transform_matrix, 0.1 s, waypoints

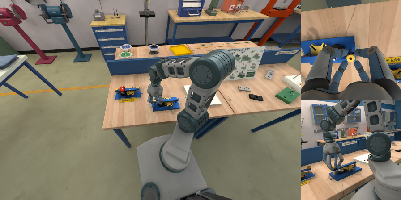R 440 -1 81, 0 0 -100, 85 52 0, 35, tips 0 -27 157, 27 0 158, 0 27 158, -27 0 157. Base. Camera 11 145 684, 58 -15 -80, -25 -97 0
matrix: -0.521 0.854 -0.001 0.440 0.854 0.521 0.000 -0.001 0.001 -0.001 -1.000 0.081; gripper: 0.035; thumb: 0.000 -0.027 0.157; index: 0.027 0.000 0.158; middle: 0.000 0.027 0.158; ring: -0.027 0.000 0.157
base: 0.000 0.000 0.000

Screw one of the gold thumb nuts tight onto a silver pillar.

matrix: -0.942 0.336 -0.002 0.440 0.336 0.942 0.000 -0.001 0.001 -0.001 -1.000 0.080; gripper: 0.036; thumb: 0.000 -0.028 0.157; middle: 0.000 0.028 0.157; ring: -0.028 0.000 0.157
